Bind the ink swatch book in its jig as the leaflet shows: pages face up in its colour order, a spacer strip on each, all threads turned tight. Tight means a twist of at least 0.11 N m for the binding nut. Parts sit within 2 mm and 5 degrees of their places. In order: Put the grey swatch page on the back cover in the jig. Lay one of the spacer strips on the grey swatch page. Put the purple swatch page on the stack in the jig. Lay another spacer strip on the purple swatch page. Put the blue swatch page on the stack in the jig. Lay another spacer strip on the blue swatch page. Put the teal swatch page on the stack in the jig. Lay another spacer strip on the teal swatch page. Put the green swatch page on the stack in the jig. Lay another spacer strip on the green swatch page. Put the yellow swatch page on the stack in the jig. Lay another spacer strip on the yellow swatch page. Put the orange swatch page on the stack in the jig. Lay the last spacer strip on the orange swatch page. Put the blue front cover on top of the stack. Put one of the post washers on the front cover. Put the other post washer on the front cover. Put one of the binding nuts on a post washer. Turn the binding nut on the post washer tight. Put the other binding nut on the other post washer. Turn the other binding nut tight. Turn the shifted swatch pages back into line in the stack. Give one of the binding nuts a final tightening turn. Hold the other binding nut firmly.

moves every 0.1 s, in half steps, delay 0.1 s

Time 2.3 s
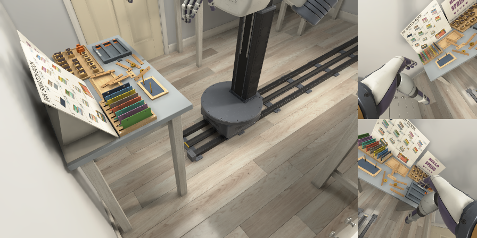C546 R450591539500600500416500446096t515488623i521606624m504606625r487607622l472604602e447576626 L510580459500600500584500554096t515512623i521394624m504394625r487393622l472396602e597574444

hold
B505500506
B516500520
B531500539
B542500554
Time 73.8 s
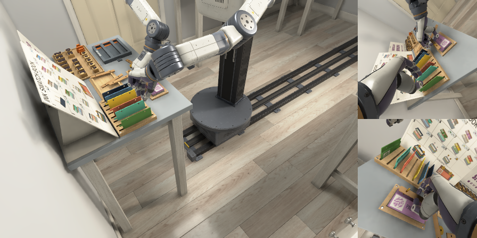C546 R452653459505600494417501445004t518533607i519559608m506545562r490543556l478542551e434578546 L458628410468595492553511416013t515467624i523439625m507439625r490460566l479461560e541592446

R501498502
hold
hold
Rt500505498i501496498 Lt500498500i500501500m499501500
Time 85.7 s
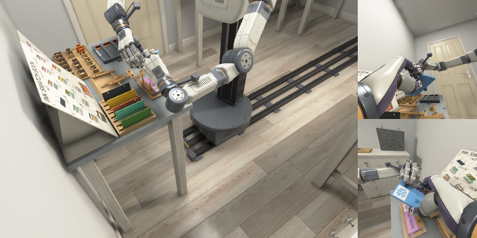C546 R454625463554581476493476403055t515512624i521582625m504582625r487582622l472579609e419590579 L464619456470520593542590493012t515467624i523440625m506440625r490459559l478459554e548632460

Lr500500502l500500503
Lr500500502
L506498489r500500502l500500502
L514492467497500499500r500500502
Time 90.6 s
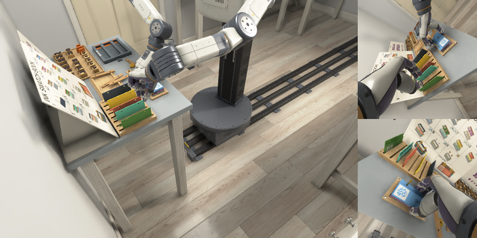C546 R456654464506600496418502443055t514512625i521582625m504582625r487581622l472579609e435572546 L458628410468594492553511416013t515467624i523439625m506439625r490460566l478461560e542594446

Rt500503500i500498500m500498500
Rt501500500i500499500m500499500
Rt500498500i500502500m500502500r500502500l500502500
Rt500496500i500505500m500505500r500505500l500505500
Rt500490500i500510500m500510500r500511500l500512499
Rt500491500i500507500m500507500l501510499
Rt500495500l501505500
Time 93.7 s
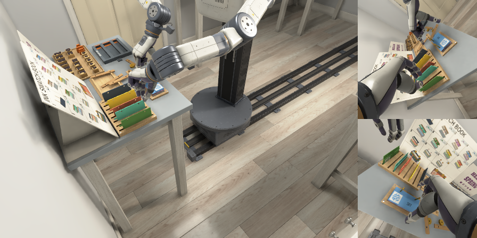C546 R456638464506600496418502443071t515488623i515604624m506543574r490540566l479539560e435563549 L458628410468594492553511416013t515467624i523439625m506439625r490460566l478461560e542594446

R489500520501498502500t500512501i500488501
R468502556501494502500
R449502587502492504500t500513500i500488498e455488584
R446504599502490504500t500510496i500490489e454488598
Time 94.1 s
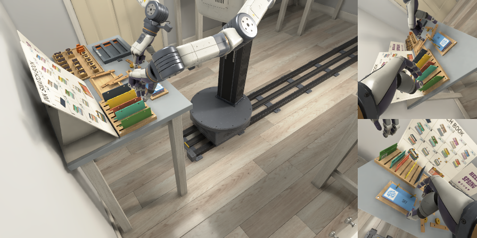C546 R451639473504600496420501441052t515500624i515591625m506543574r490540566l479539560e429562558 L458628410468594492553511416013t515467624i523439625m506439625r490460566l478461560e542594446

R448504598503490503500t500512489i501488482e459492602
R449504596503490503500t501512484i501490486e466496603
R446504595503490503500t501509487i501490493e471498610
R446504595503490503500t501512492i501489498e478502611
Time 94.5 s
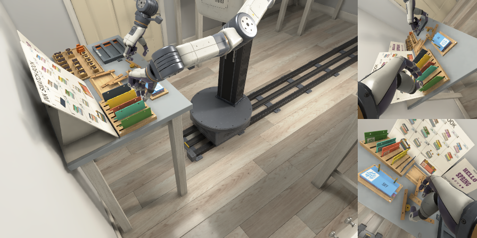C546 R440640493502600498424500435029t516515609i516576608m506543574r490540566l479539560e422561580 L458628410468594492553511416013t515467624i523439625m506439625r490460566l478461560e542594446

R447506596503492503500t501510497i501494499e484506615
R450510593502492504500t500505499i500495500e492512613
R459524578501492502500i500498500
R472544550e495542557
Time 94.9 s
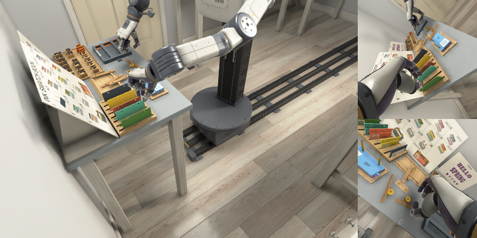C546 R429642511500600499428499430017t517524606i517568608m506543574r490540566l479539560e419564602 L458628410468594492553511416013t515467624i523439625m506439625r490460566l478461560e542594446

R486562526503498501500t500502500e491554528
R493568510t500500499i500499500e492548501
R498554501t501502499i501496499m500500498r500501498l500500498e494528492
R501526497t500501500i500499500m500501500r500501500l500500499
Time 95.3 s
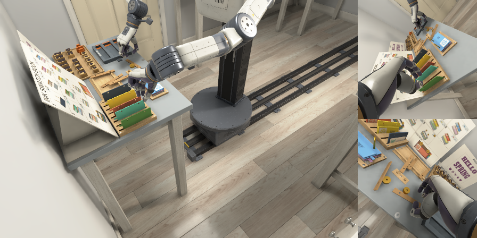C546 R427654515500600500429500430015t517525606i517566607m506543574r490540565l479539559e418572604 L458628410468594492553511416013t515467624i523439625m506439625r490460566l478461560e542594446

Rt500503500i500497499m500500499r500500499l500500499
Rt500501501i499502501m500500501r500500501l500500501
Rm500500501
R500508500
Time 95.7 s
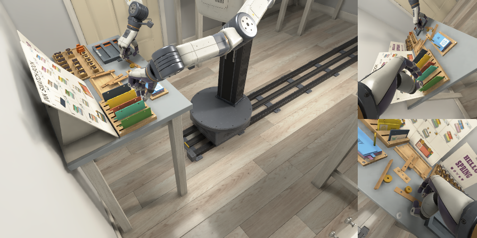C546 R427655515500600500429500430013t517527607i517567608m506543574r490540566l478539559e418573604 L458628410468594492553511416013t515467624i523439625m506439625r490460566l478461560e542594446

R500526500
R500536500
R498534501
R500526500
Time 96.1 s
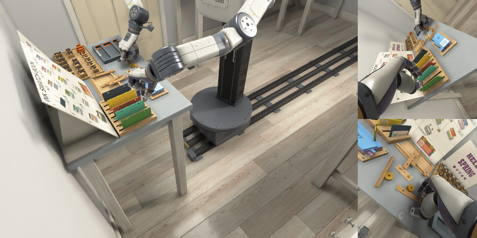C546 R427661515500600500429500430014t517527607i517567608m506544574r490540566l478539560e417576602 L458628410468594492553511416013t515467624i523439625m506439625r490460566l478461560e542594446

R501522502
R500514500
hold
hold
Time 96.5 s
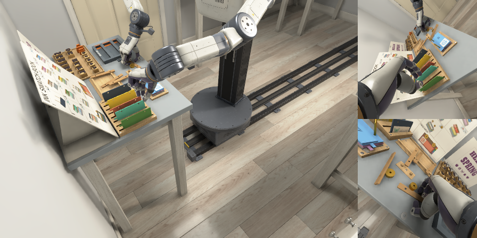C546 R427664515499600500429500430014t517527607i517567608m506544574r490540566l478539560e417578602 L458628410468594492553511416013t515467624i523439625m506439625r490460566l478461560e542594446

hold
Rt501505500i501495500
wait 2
R500502500i500495500
Rt500502500
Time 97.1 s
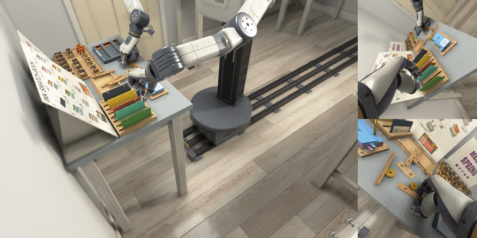C546 R427664515500600500429500430007t518531607i518562608m506544574r490540566l478539560e417578602 L458628410468594492553511416013t515467624i523439625m506439625r490460566l478461560e542594446

R500502500i500495501
Rt500502500i500500501
Rt500501499i500498499
Rt500503498i501497498m500500498r500500498l501500498
Rt500503498i501495498m500500497r500500497
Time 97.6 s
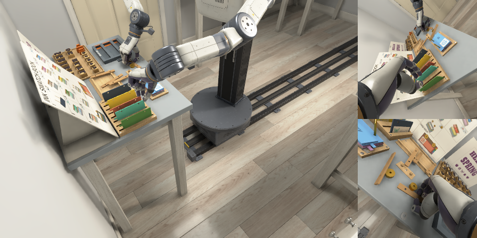C546 R427664515499600500429500430004t518532606i518559608m506544574r490540565l479539559e417578602 L458628410468594492553511416013t515467624i523439625m506439625r490460566l478461560e542594446

Rt500504498m500500497l501500497
Rm500500497r500500497
Rt500505498i501494498m500500497r500500497l500500498
Ri501493497m500500497l500500498
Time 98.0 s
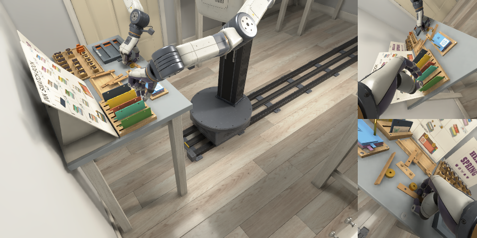C546 R427664515499600500429500430004t518533607i518559608m506544569r490540562l479539556e417578602 L458628410468594492553511416013t515467624i523439625m506439625r490460566l478461560e542594446

Rt500506497m500500497r500501497l500501498
R500496500
R500488500t501507496i502492496m500500497r500501498l500501498
R500472500
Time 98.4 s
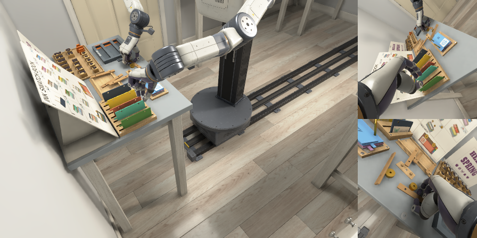C546 R427663515500600500429500430004t518533607i518559608m506544566r490541559l479540554e417577602 L458628410468594492553511416013t515467624i523439625m506439625r490460566l478461560e542594446

R500454500m500501498r499501498l500501498
R502434499
R501416497e505456522
R507414481499502498500m500500499r500501499l500501499e506450499
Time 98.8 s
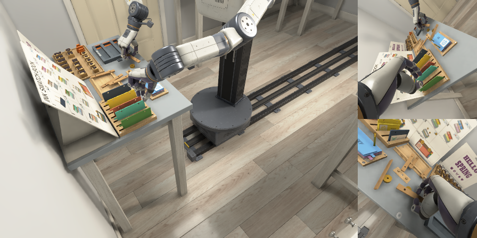C546 R428650515500600500429500430004t518533606i519559608m506545564r490542557l478541552e418572605 L458628410468594492553511416013t515467624i523439625m506439625r490460566l478461560e542594446

R521424453499504498500
R533446423499508498500
R541476402499510498500
R545496392498512496500e512490372
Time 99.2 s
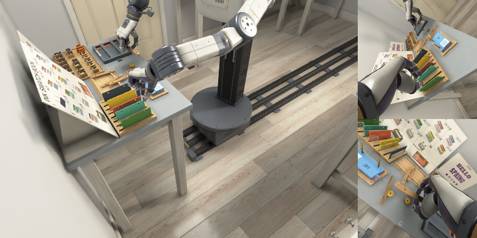C546 R433639501501600499425500433004t518533606i519559608m506545563r490543556l478542551e419565592 L458628410468594492553511416013t515467624i523439625m506439625r490460566l478461560e542594446

R548502388497512497500e522492369
R549498390497512499500
R550500392497510499500
R549500390497510497500
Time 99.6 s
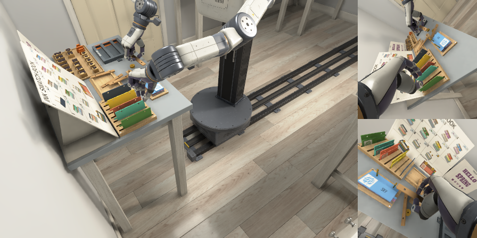C546 R444639478502600498420500440004t518533606i519559608m506545563r490543556l478542551e425565565 L458628410468594492553511416013t515467624i523439625m506439625r490460566l478461560e542594446

R546504393497512497500e550514396
R536514415497510499500e545514416
R522530451e528520450
R509534481
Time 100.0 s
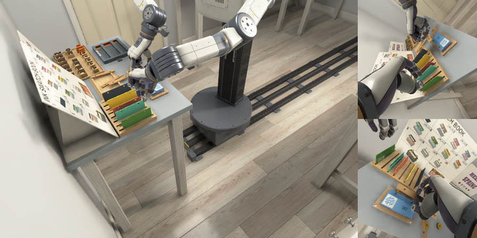C546 R451642461504600496417501445004t518533606i519559608m506545563r490543556l478542551e434568548 L458628410468594492553511416013t515467624i523439625m506439625r490460566l478461560e542593446

hold
R498504501
hold
R500500500
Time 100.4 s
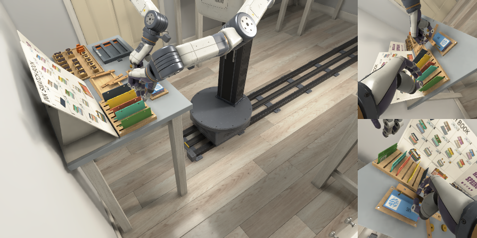C546 R452644461503600496417500445004t518533606i519559608m506545563r490543556l478542551e434570548 L458628410468594492553511416013t515467624i523439625m506439625r490460566l478461560e542594446

R500502500498502501500
R500506500499502503500
R500510500500500504500
R500512500500500504500
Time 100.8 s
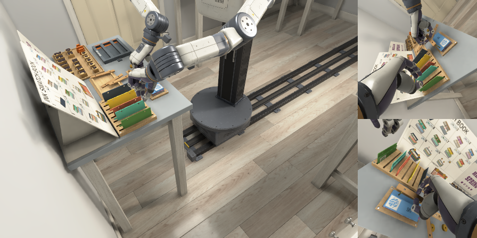C546 R451645461502600495416499445004t518533606i519559608m506545563r490543556l478542551e434571547 L458628410468594492553511416013t515467624i523439625m506439625r490460566l478461560e542594446

R498512501502500504500t501507497i501491495
R501510502
R500508500501500502500
R500508500
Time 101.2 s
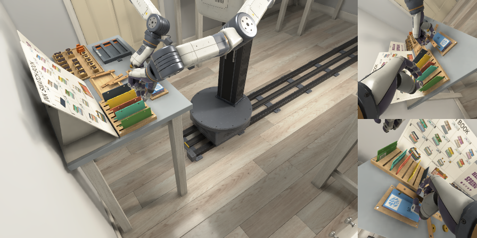C546 R451647461500600496416498445004t519533607i520559608m506545563r490543556l478542551e435572546 L458628410468594492553511416013t515467624i523439625m506439625r490460566l478461560e542594446

R500506500
hold
hold
hold
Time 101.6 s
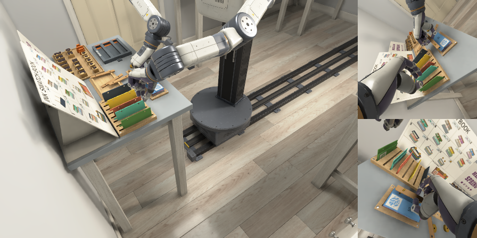C546 R451648461500600496416497445004t519532607i520558608m506545563r490543556l478542551e435572546 L458628410468594492553511416013t515467624i523439625m506439625r490460566l478461560e542594446

R500492500
R500486500
hold
R500496500
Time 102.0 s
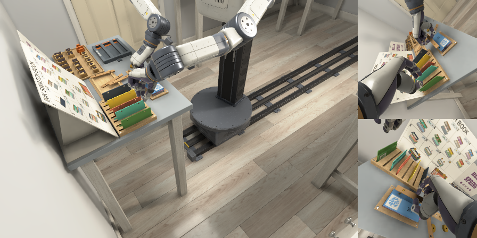C546 R451646461500600496416497445004t519532607i520558608m506545563r490543556l478542551e435571546 L458628410468594492553511416013t515467624i523439625m506439625r490460566l478461560e542594446

hold
hold
R498500501493500490500
R496498502486498480500
R495498502483498473500e471512542
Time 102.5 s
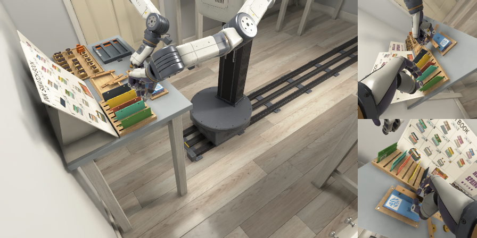C546 R451646461506599492416501445004t519532607i520558608m506545563r490543556l478542551e432573550 L458628410468594492553511416013t515467624i523439625m506439625r490460566l478461560e542594446

R495498502484498474500
R498500501490498483500
hold
hold
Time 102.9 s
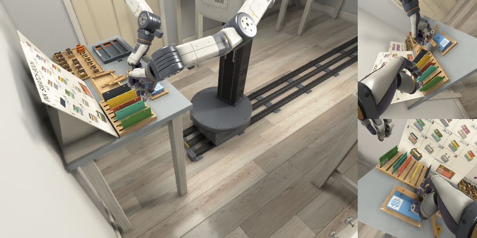C546 R451646461519597485418507444004t519532607i520558608m506545563r490543556l478542551e429574555 L458628410468594492553511416013t515467624i523439625m506439625r490460566l478461560e542594446

hold
R497504499
R499508498
R500510500
R502510499
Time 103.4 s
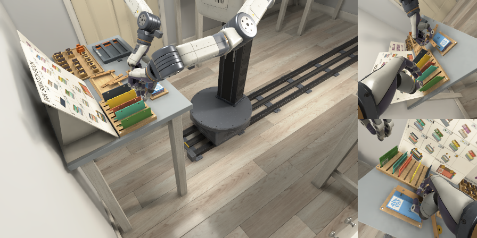C546 R451647460519597485418507444004t519532607i520558608m506545563r490543556l478542551e429575555 L458628410468594492553511416013t515467624i523439625m506439625r490460566l478461560e542594446

hold
hold
hold
R500506500498500501500
